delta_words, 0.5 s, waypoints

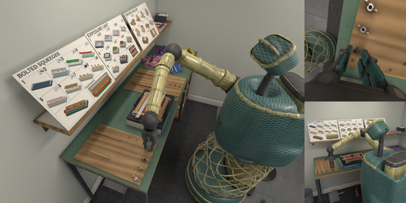R 0 869 553, 0 100 0, -93 0 37, 28. Camera 937, 1 68 74, 100 -2 0

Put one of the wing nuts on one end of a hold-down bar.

R down 39 away 1 tipaway 0
